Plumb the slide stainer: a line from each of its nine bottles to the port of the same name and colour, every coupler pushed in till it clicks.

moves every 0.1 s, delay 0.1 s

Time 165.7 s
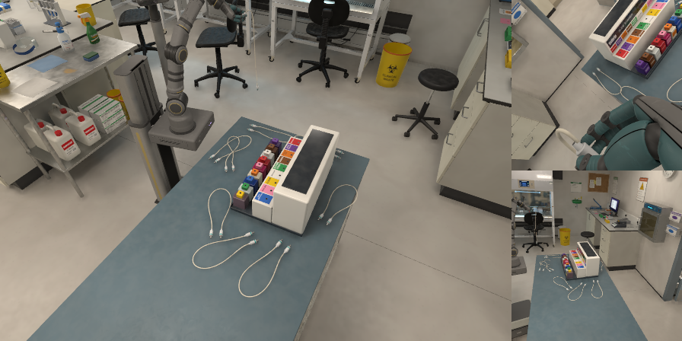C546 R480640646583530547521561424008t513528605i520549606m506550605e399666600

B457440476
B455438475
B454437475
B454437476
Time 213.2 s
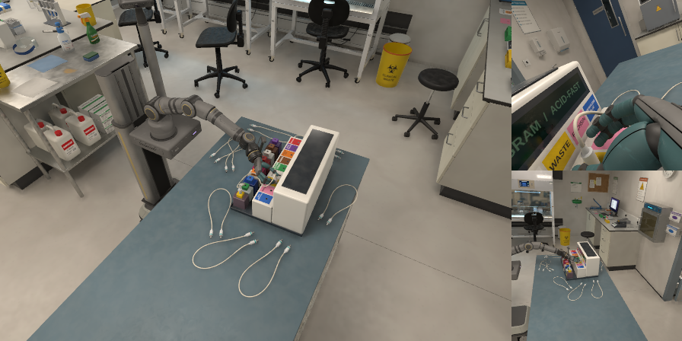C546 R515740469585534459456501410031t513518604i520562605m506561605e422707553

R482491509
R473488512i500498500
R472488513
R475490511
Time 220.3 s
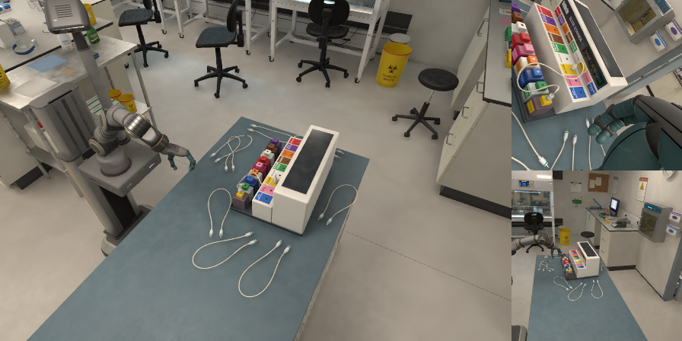C546 R430694441500600493600500502040t513513604i520565605m505566605e357681493

hold
hold
hold
R500501499
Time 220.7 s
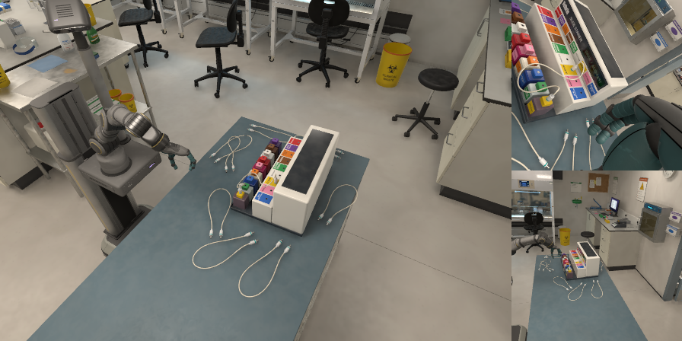C546 R430694441500600493600500502040t513513604i520565605m505566605e357681493

R502508498
R504517495
R509534492
R513549488
R517564484
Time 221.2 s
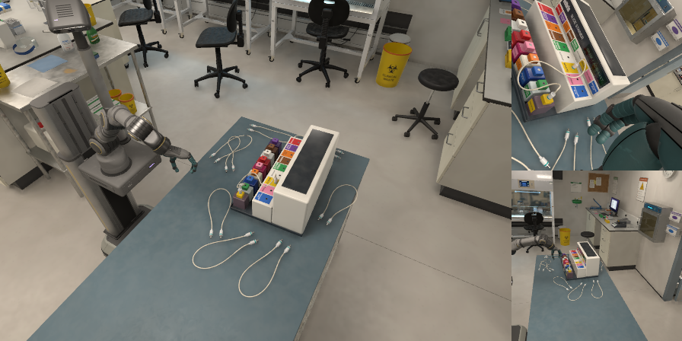C546 R431697441500600493600500502040t513513604i520565605m505566605e357680494

R520573483
R521578481
R521579481
R520579481
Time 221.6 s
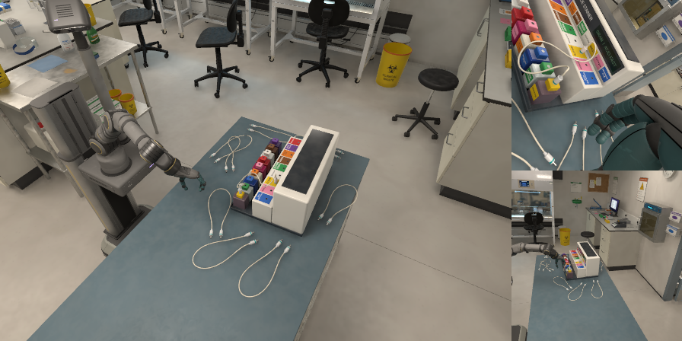C546 R438720435500600493600500502040t513513604i520565605m505566605e361684493

R520579481
R519575482
R518569483e519541482
R514555487
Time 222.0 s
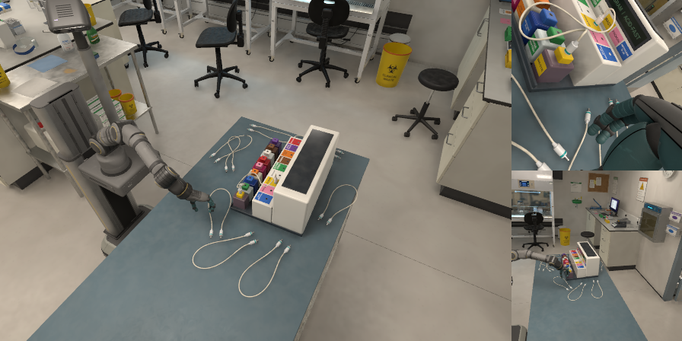C546 R443743430500600493600500502040t513513604i520565605m505566605e367693487

R510541490
R506523495
hold
hold
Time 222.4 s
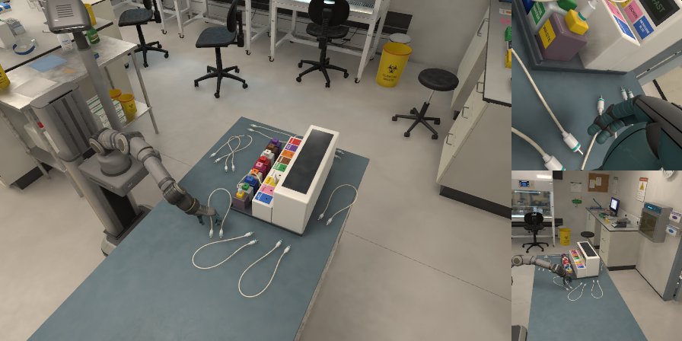C546 R448760426500600493600500502040t513513604i520565605m505566605e371704483

R500500500500499500500
hold
hold
hold
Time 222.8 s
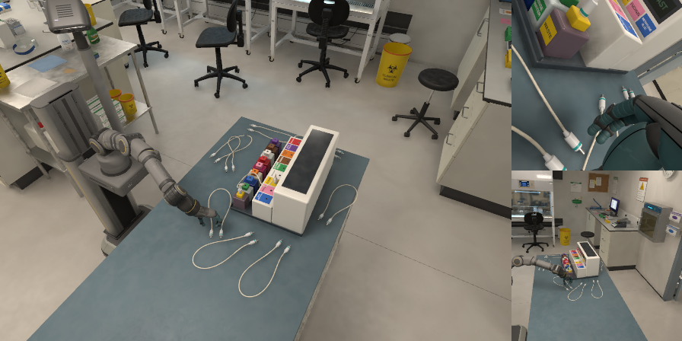C546 R448762426500600493600500503040t513513604i520565605m505566605e371704483

R499504500t500505500i500495500m500495500
R499509500500501500500
R498517500500502500500i500495500m500495500
R498523500t500504500i500495500m500495500
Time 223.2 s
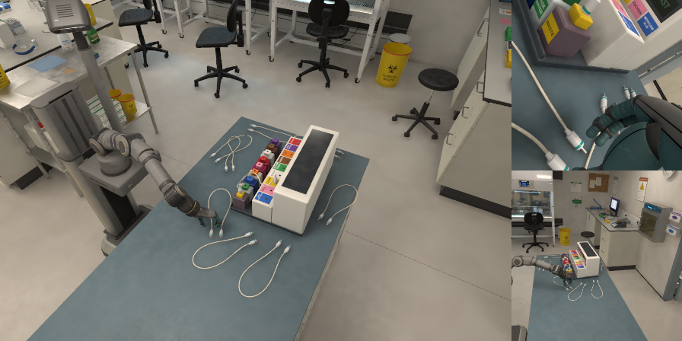C546 R448763425500600493600500503034t513516604i520562605m505562605e371705483

R499525500499502499500i500496500m500495500
R499525500t500503500i500497500
R499522500t500503500
R499519500t500502500i500498500m500499500
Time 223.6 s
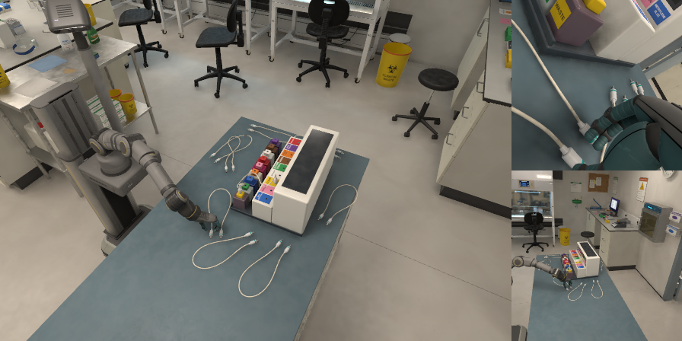C546 R448771426501600493600500501024t513520604i520557605m505557605e371705483

R499515499t500507499i500496499m500496499
R500511499t499500500i500499500m500499500
R500507500t500500501i500501500m500501500
hold
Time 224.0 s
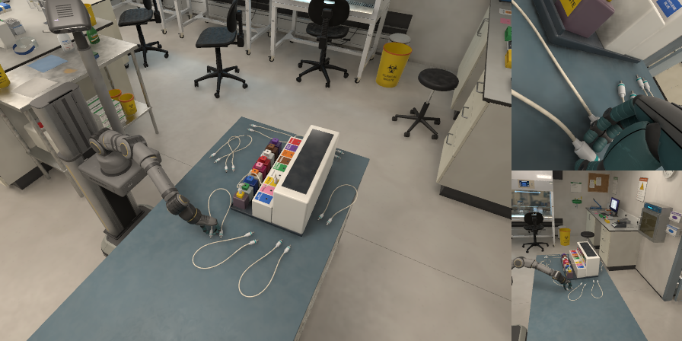C546 R448776425501600492600499501018t513524604i520554605m505554605e372707482

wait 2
R500502500t500504500i500498500m500498500
Rt500506499i500496500m500495500
Ri500496500
Rt501506499i500496500m500495500
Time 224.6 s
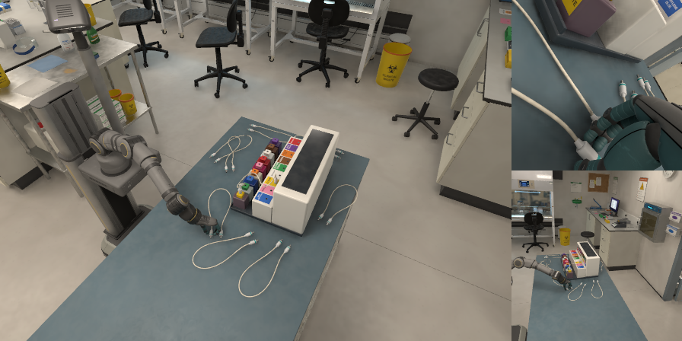C546 R448777426501600492600499501019t512524605i520555605m505555605e372708482

Ri500496500m500495500
Rt500499500i500501500m500499500
Rt501505498i500498499m500498498
Rt501512496i499495498m500496497
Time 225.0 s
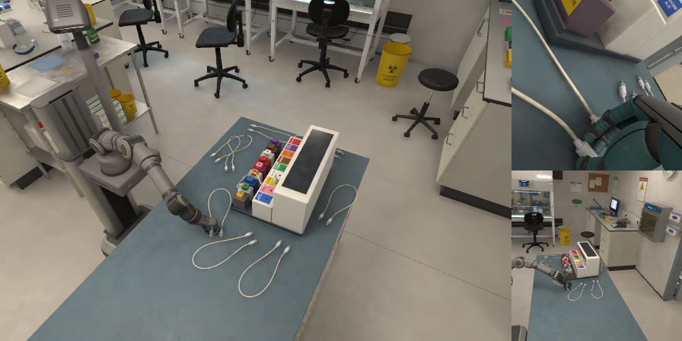C546 R448777426501600492600499501011t513527604i520551605m505551606e372708482

Rt502516495i499493498m500494497
Rt501514495
Rm499493497
Ri499492497
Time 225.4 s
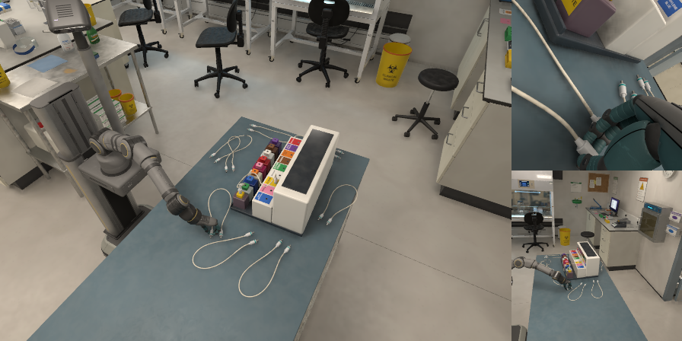C546 R448777426501600492600499500009t513530604i520551605m506551605e372708482

hold
hold
R499497500
R499491500
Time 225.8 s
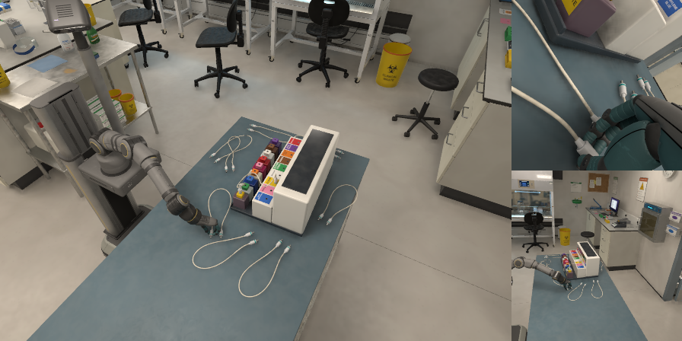C546 R448777426501600492600499500009t513529604i520551605m505550605e372708482

R500479500
R500468501
R499458501
R498452501
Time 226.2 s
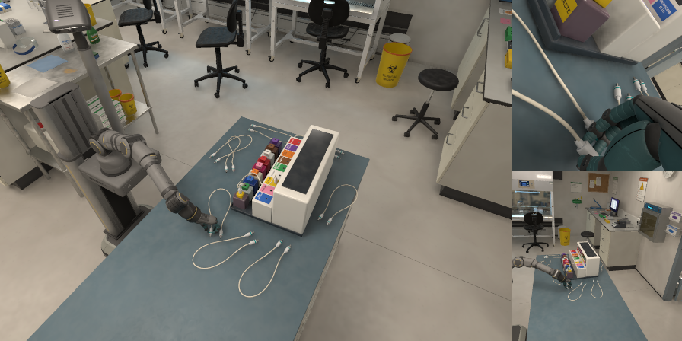C546 R448772426501600492600499501009t513529604i520551605m505550605e371706483

R496444502
R494438504
R493431505
R492428505501501500500
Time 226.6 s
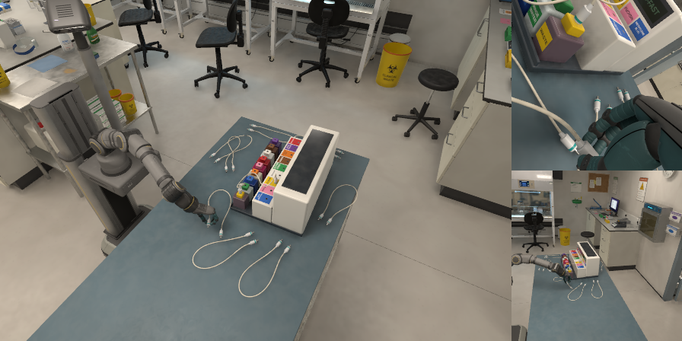C546 R447758426501600492600499501009t513529604i520551605m505550605e369699485

R497429504501503496500
R503431500502506490500
R513435495503510482500
R521439491505514475500e493490502
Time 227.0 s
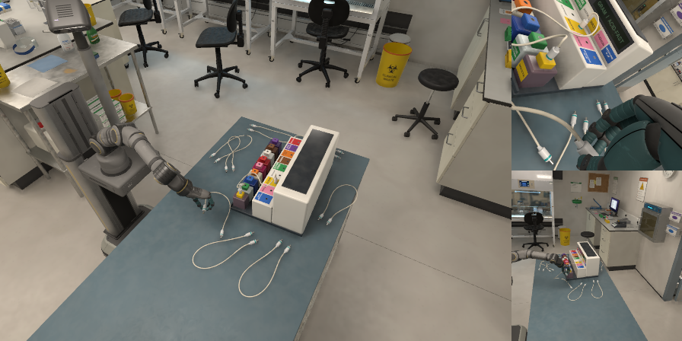C546 R446733428504600493600496498009t513529604i520551605m505550605e366693486

R526440489506517470500e493490503
R526439487507518467500e493489505
R523436487508519466500
R519434487509519466500
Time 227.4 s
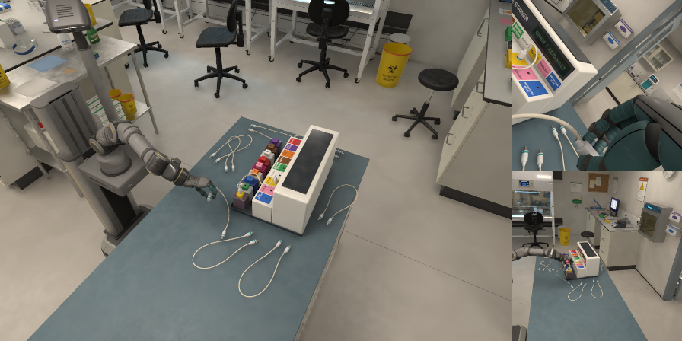C546 R454713425532595496593468481009t513529604i520551605m505550605e363690487

R515432488510519466500
R511431489511518466500
R506430489512518466500
R501430491513518467500
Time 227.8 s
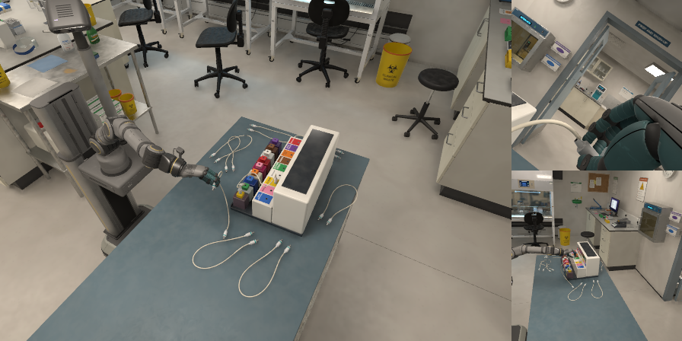C546 R461692421563577495569441459009t512529604i520551605m505550605e360686489

R496432493515518468500
R493435495516518468500
R489438498518518469500
R486442500519517470500
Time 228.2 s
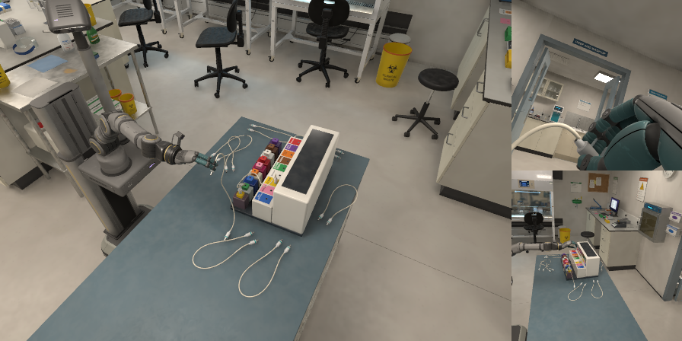C546 R461671419583555491540430440009t512529604i520551605m505550605e357682491

R484446505522516471500
R482451508523516472500
R481458514526515474500
R481464520528514476500
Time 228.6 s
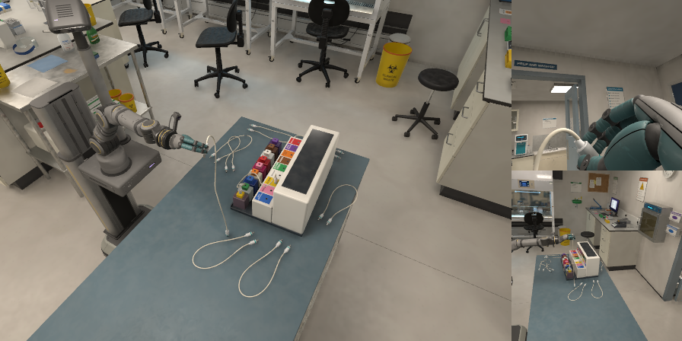C546 R457650419595524482500441419009t512529604i520551604m505550605e354677496

R481472529531512479500
R481479538532510483500
R480483548532509487500
R477483556531508490500
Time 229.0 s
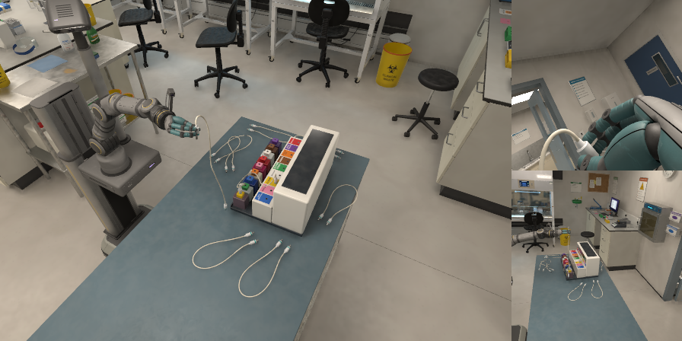C546 R451639427596507473476473407009t512529604i520551604m505550605e349673502

R472479562528508492500
R468477566525507494500
R467478570522505497500
R469482573521503498500
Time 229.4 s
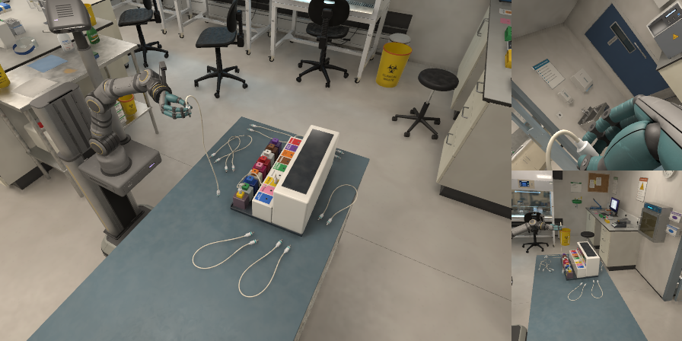C546 R444634443595506468468503405009t512529604i520551604m505550605e342668510

R474488576520499499500
R479495579520496500500
R484500580519492501500
R488505580518489502500
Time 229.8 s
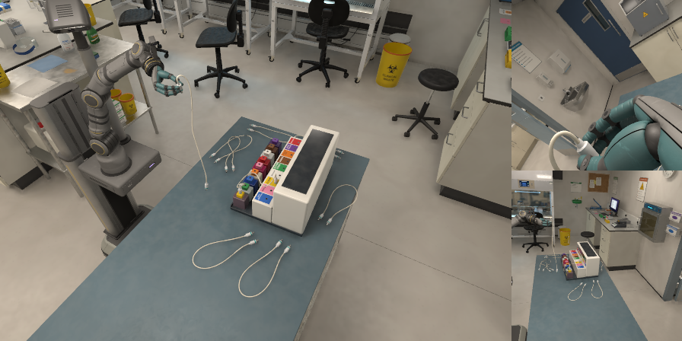C546 R433629470594512469467528410009t512529604i520551604m505550605e337666516

R490508580517487503500
R492510580516486504500
R492512580514485504500
R492513579513484505500
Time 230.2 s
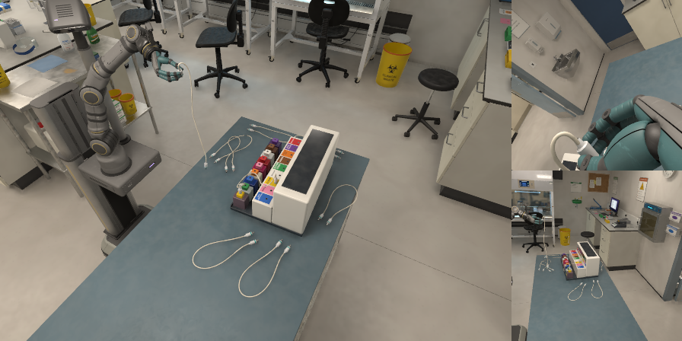C546 R430631497597519484477544413009t512529604i520551604m505550605e333666519

R491514579511483505500
R489514578511482505500
R488514575510482505500
R487514570509483505500
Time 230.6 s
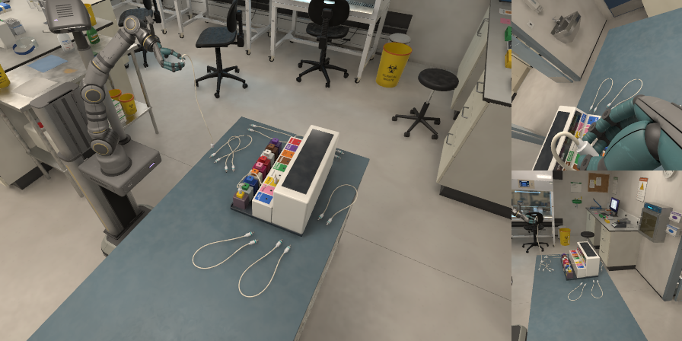C546 R427635520597524501488554417009t512529604i520551604m505550605e332665522

R489511556506486504500
R491508541504490503500
R495504523
R498502510502497501500
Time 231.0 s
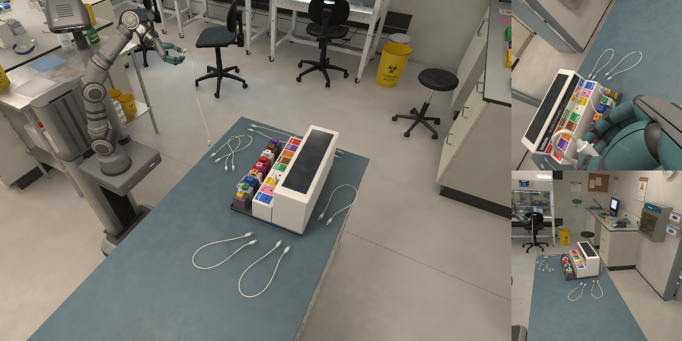C546 R423640544593528522500561421009t512529604i520551604m505550605e331665523

hold
hold
hold
hold
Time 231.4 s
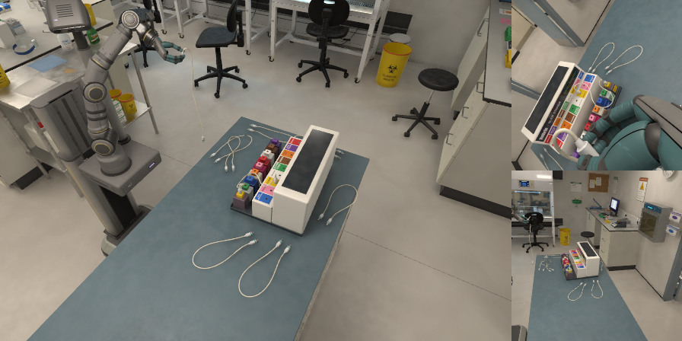C546 R422640547593529524501562422009t512529604i520551604m505550605e331665524

hold
hold
R500500497
hold
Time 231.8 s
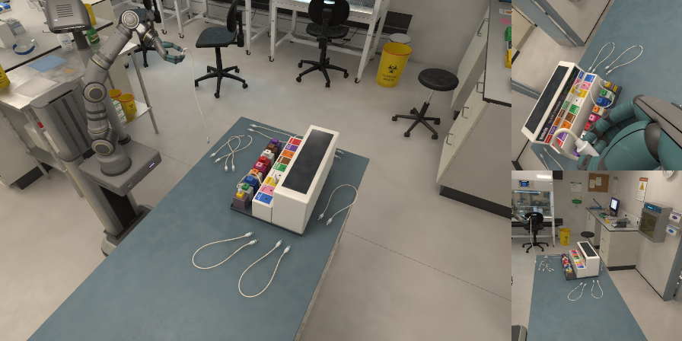C546 R422640547593529525501562422009t512529604i520551604m505550605e331665524

hold
hold
hold
hold
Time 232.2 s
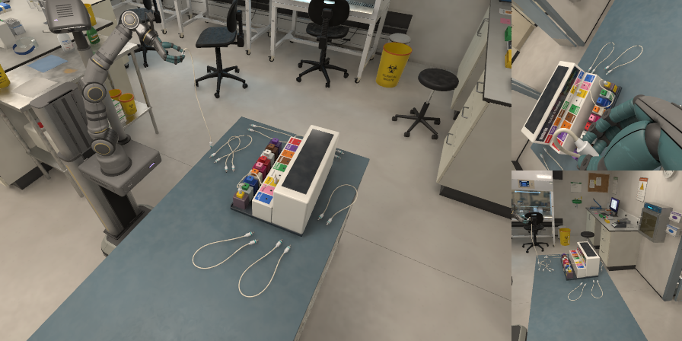C546 R422640547593529525502562422009t512529604i520551604m505550605e330665523

hold
B499501500
B492505500
B479514501
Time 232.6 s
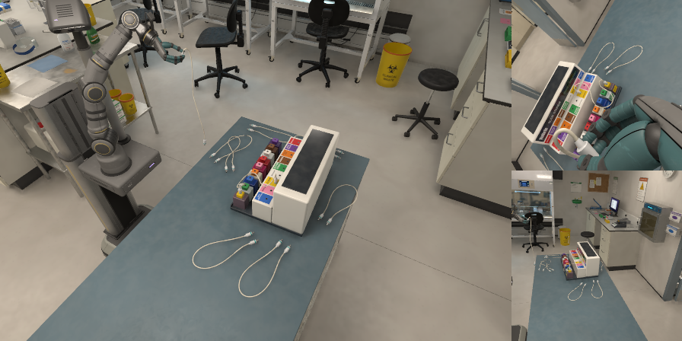C546 R422640546593529525501562422009t512529604i520551604m505550605e330665523

R499499501 B466523501
B458528501
B458527501
B466522501
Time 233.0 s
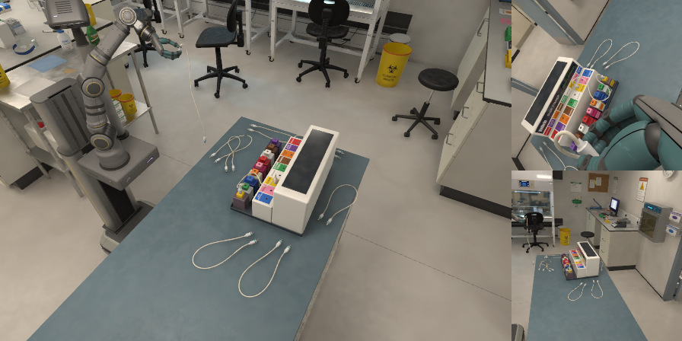C546 R417640556592529525502562422009t512529604i520551604m505550605e324665535

B480513501
R503500495500500500500
hold
hold
